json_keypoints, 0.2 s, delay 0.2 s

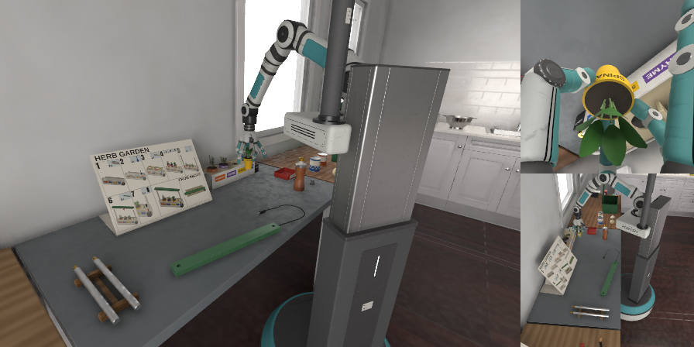R 604 192 140, 0 0 -100, 91 41 0, 51, tips 0 -33 146, 100 -33 140, 20 28 147, -19 27 147, -95 -31 143. Base. Camera -663 626 547, 87 -35 -35, -36 -93 4
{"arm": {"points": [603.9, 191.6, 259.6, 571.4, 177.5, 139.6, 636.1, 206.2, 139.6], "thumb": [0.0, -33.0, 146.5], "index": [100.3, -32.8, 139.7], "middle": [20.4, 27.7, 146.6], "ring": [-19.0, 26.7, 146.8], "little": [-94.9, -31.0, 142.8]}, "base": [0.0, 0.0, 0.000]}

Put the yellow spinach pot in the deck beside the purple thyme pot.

{"arm": {"points": [679.9, 224.4, 305.4, 655.8, 209.7, 185.5, 703.4, 239.8, 185.4], "thumb": [0.0, -22.7, 142.7], "index": [100.0, -32.7, 140.1], "middle": [15.7, 21.2, 144.0], "ring": [-13.6, 19.0, 143.4], "little": [-93.0, -30.0, 143.7]}, "base": [0.0, 0.1, 0.000]}
